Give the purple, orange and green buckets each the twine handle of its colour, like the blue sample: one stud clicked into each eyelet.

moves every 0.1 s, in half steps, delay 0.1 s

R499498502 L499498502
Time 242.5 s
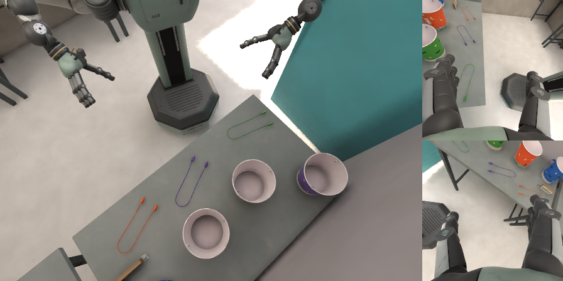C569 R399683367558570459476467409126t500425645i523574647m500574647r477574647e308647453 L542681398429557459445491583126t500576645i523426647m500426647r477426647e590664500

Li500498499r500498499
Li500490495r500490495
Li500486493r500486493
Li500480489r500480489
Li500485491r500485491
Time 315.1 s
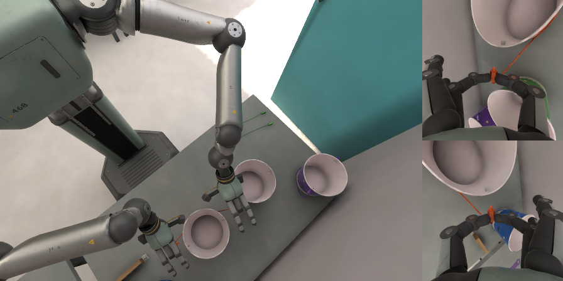C569 R471716232534584457536446424004t500488629i523577645m500509631r477578645e380642230 L523716263523578442456561565004t500513629i523412639m500490631r477412640e512633377

R505500491e500504503 L503502479
Lt500485490i500502501m500524482r500501501
hold
R497498503 Lt500484489i500502501m500525480r500502501
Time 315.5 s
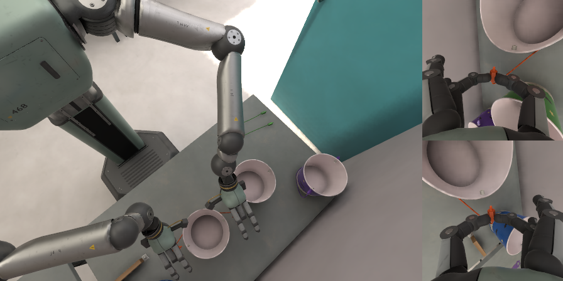C569 R472716231535583457536446424004t500488629i523577645m500509631r477578645e380642230 L523717260523578441456562565004t500512629i523414641m500490631r477413641e512634375

hold
Lt500484488i500501501m500526479
R496498499 L496498496
R494498500 Lt500483487i500502501m500527477r500501501
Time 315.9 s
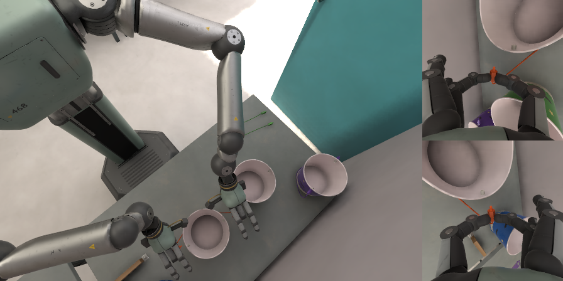C569 R472717231535583457536446424004t500488629i523577645m500509631r477578645e380642230 L523717260523578441456562565004t500512629i523414641m500490631r477415641e512634375

L496498499
Lt500482487i500502501m500528476r500502501
hold
Lt500481486i500501501m500529475r500502501
Li500502501m500529474
Lt500481485m500530473r500501501
hold
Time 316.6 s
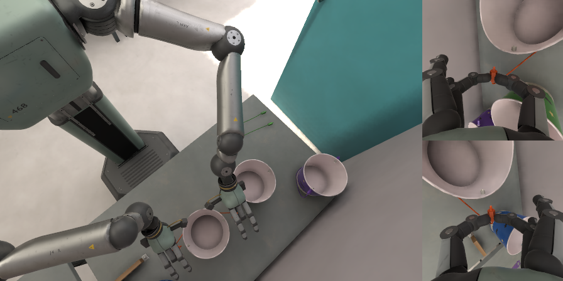C569 R472717231535583457536446424004t500488629i523577645m500509631r477578645e380642230 L523717260523578441456562565004t500512629i523418643m500490631r477418643e512634375

R497506497500498500500 L498504493499498501500t500480484i500501501m500531471r500502501
R497516492500494500500 L498516482497494506500
R497526486500492500500 L497524473496492510500
R498528485501490499500 L499526472493492510500t500479483i500501500m500532469r500502500
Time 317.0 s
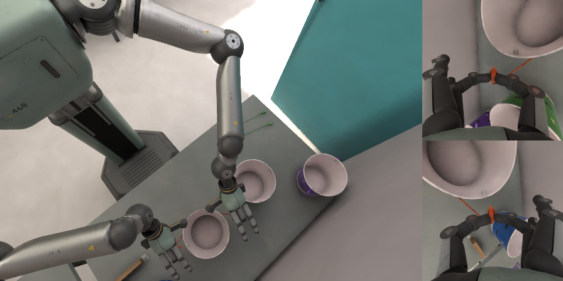C569 R472720230536583458539446426004t500488629i523577645m500509631r477578645e378643229 L523720256522578441451561562004t500512629i523419644m500490631r477420644e511637371

R500526489501490499500 L495522473496494507500
R503522494 L489514476497496503500t500478482i500501500m500533468r500501501
R503518500500498500500 L485506481i500502501r500501501
R504514504 L484502488e498500479
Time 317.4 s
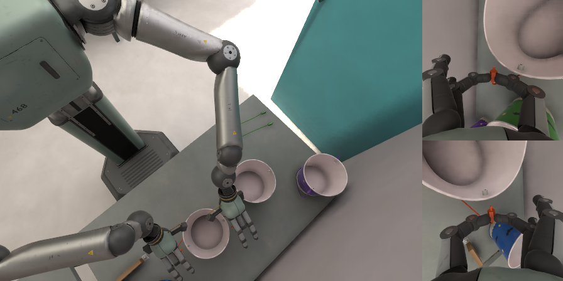C569 R473726228538584460542446427004t500488629i523577645m500509631r477578645e377643228 L522724251521577440447561559004t500512629i523420644m500490631r477421645e509640367

R503508503 L488498495e501496484
R500504503 Le498500490
L497496500
hold
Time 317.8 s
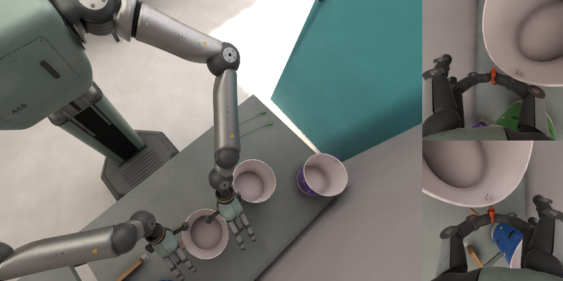C569 R474727229538584461542446427004t500488629i523577645m500509631r477578645e377643229 L521724250521577440447561559004t500512629i523422645m500490631r477422645e509640365

hold
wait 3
R500496503
R504494504
R504496504
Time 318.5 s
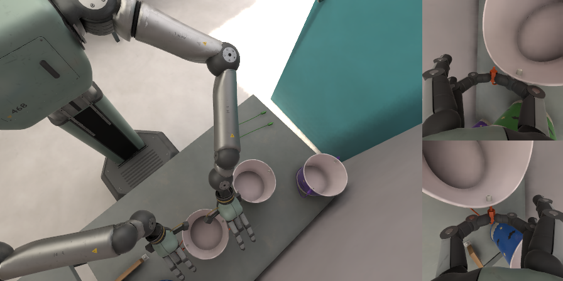C569 R475727229538584461542446427004t500488629i523577645m500509631r477578645e378643229 L521724250521577440447561559004t500512629i523422645m500490631r477422645e509640365

R503498506
R503498506
R504498504 L497498500
R502498504
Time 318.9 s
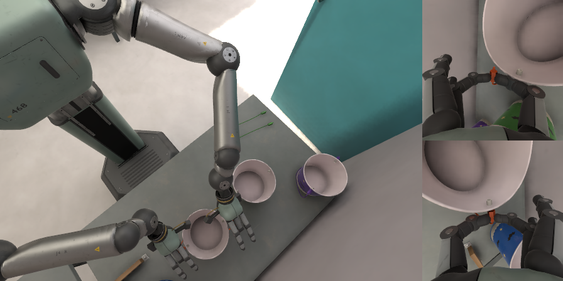C569 R476727230538584461542446427004t500488629i523577645m500509631r477578645e379644230 L521724250521577440447561559004t500512629i523422645m500490631r477422645e509640365

R502500504
R502502504
R502502504
R502502504
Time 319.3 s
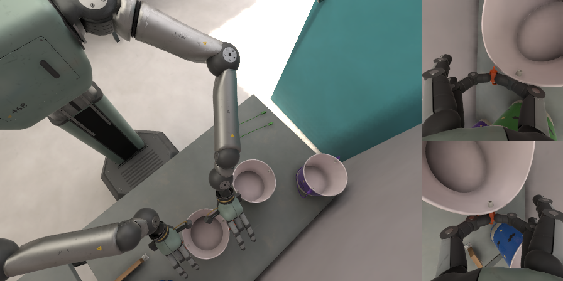C569 R477727230538584461542446427004t500488629i523577645m500509631r477578645e380644231 L521724250521577440447561559004t500512629i523422645m500490631r477422645e509640365

R503502506
L493498499
R500500503
hold
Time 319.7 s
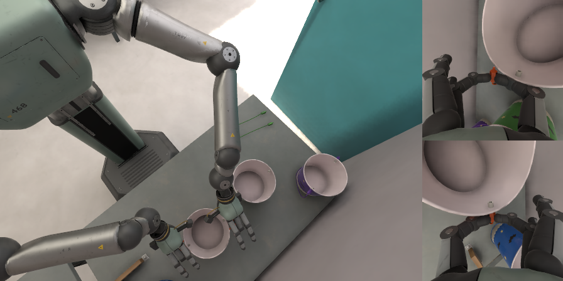C569 R477728231538584461542446427004t500488629i523577645m500510631r477578645e380644231 L521724250521577440447561559004t500512629i523422645m500490631r477422645e509640366

L494498497
hold
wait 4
R499498501 L490498496
R500496503 L487498493
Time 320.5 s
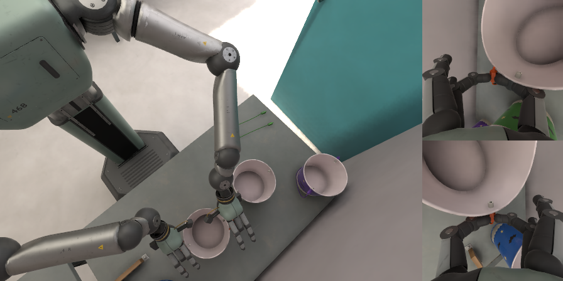C569 R477728231538584461542446427004t500488629i523577645m500510631r477578645e380644231 L521724250521577440447561559004t500512629i523422645m500490631r477422645e509640365

R503496506 L486498492
R506496508 L487498493
R507496510 L487498493
R509496511 L486498492
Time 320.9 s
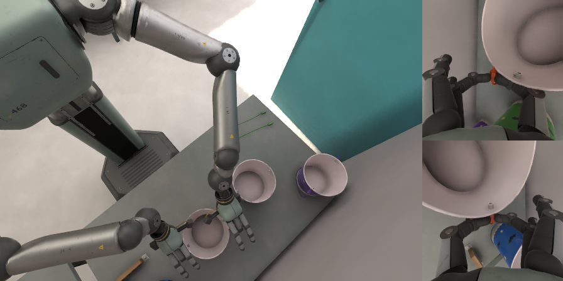C569 R478728231538584460542446427004t500488629i523577645m500510631r477578645e381644232 L520724250521577440447561559004t500512629i523422645m500490631r477422645e509640365

R510496509
R510496512 L484498494
hold
hold
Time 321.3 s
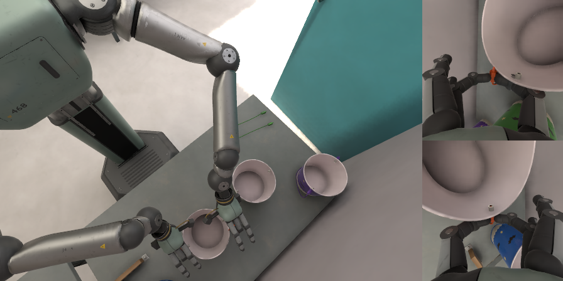C569 R478728231538584460542446427004t500488629i523577645m500510631r477578645e382645232 L520724249522577440447561559004t500512629i523422645m500490631r477422645e509640365

hold
hold
R503494506 L489498498
R497494503e506492497 L495500506501498499500
R494494500 L502500515503498497500
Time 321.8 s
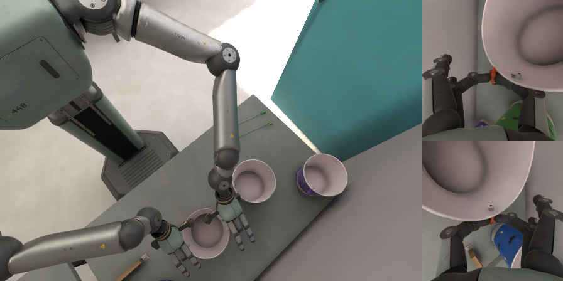C569 R478727231538584461542446427004t500488629i523577645m500510631r477578645e381644231 L520724250521577440448561559004t500512629i523422645m500490631r477422645e509640365

R491496498 L509500522504498496500
L507504531504500496500
L499508534504500493500
L490510532504498493500
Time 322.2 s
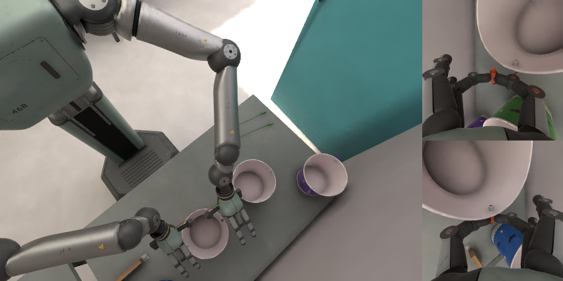C569 R477727231538584461542446427004t500488629i523577645m500510631r477578645e381644231 L522725256524578442450561561004t500512629i523422645m500490631r477422645e509640370

L484510523504500496500
L484510512503500497500
L486510503
hold
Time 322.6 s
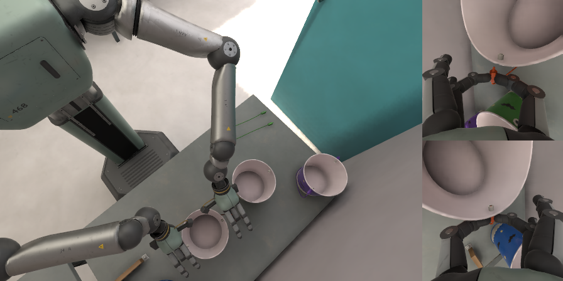C569 R477727231538584461542446427004t500488629i523577645m500510631r477578645e381644231 L519728259527578443451561562004t500512629i523422645m500490631r477422645e509641371

L494502500
R497498500
hold
hold
hold
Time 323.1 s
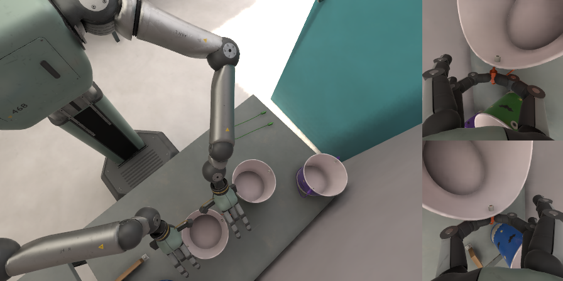C569 R477727231538584461542446427004t500488629i523577645m500510631r477578645e381644231 L519729259526578444451561562004t500512629i523422645m500490631r477422645e509641371

hold
L492494500
L486492501
L487494499e502494491
L489496498
L491496495
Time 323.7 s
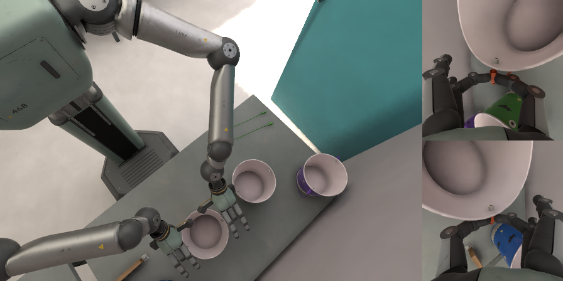C569 R477727231538584461542446427004t500488629i523577645m500510631r477578645e381644231 L517728259526578444451561562004t500512629i523422645m500490631r477422645e509640371

L491498495
L493498496
L491498498t500479483i500501500m500533467
L493500499
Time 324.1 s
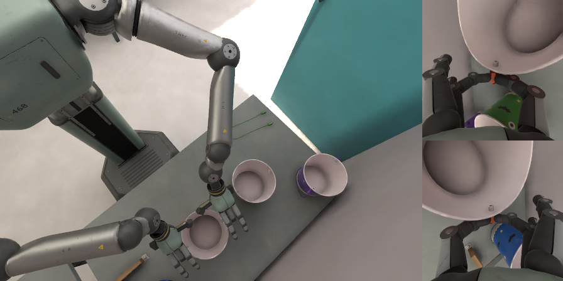C569 R477727230538584460542446427004t500488629i523577645m500510631r477578645e381644231 L516728258527578444451561562004t500512629i523422645m500490631r477422645e509641370

L491502498
L490504496
R502498504 L488504495500502500500
hold
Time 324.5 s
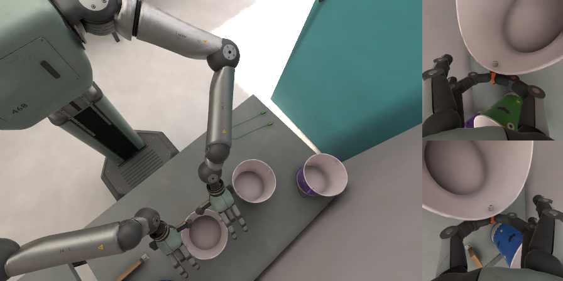C569 R477727230538584460542446427004t500488629i523577645m500510631r477578645e381644231 L515729258527578444451561562004t500512629i523423645m500490631r477422645e509641369

hold
L491498498
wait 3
R505496507
R507496510 L490496496
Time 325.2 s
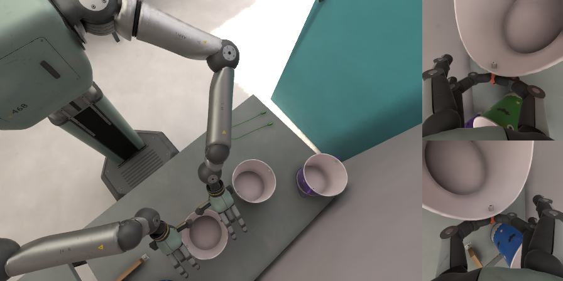C569 R477727230538584460543446427004t500488629i523577645m500510631r477578645e381644231 L515729258527578444451561562004t500512629i523423645m500490631r477422645e509641369

R509496511 L488496495
R509496511 L483496492
R509496511 L481496491
R510496512 L478496488
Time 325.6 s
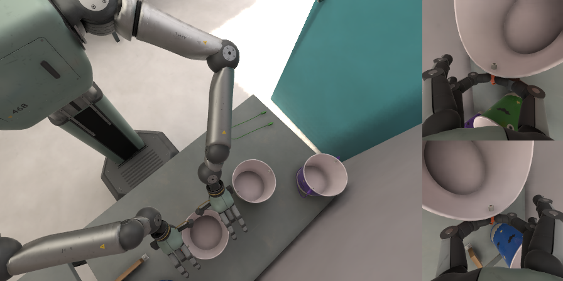C569 R478728230537584460543446427004t500488629i523577645m500510631r477578645e382644231 L515729258527578444451561562004t500512629i523423645m500490631r477422645e509641369

R512496514 L477496487
R511496515 L475496488
L477498490
hold
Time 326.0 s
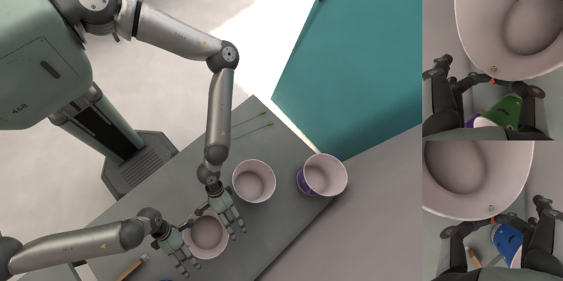C569 R478728231537584460543446427004t500488629i523577645m500510631r477578645e382644232 L515729257527578444451561562004t500512629i523423645m500490631r477422645e508642369

hold
R506494511 L483496492t500478482m500533469
R502494507 L488496495
R497496503 L494498500
R493496502 L497498503
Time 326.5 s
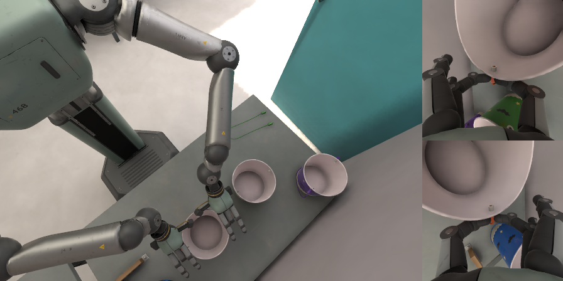C569 R478727231538584461543446427004t500488629i523577645m500510631r477578645e381644231 L514729257526578444451561562004t500512629i523423645m500490631r477422645e508642369

L500498503
R496498499
L500498503
hold
hold
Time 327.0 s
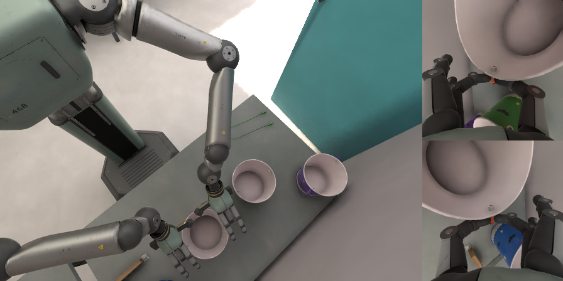C569 R477727231538584461542446427004t500488629i523577645m500510631r477578645e381644231 L514729257526578443451561562004t500512629i523423645m500490631r477422645e508642369

R496498499 L499498501
R497498500t500517487m500473477 Lt500483487m500527478
Rt500506496m500489494 L497498500t500494496m500511494
Rt500499500m500499500 Lt500501500m500501500
Rm500501500 Lm500499500
Rt500499500 Lt500501500
Rt500499500m500501500 Lt500501500m500499500
Rt500497500i500503499m500503500r500503499 Lt500504500m500497500
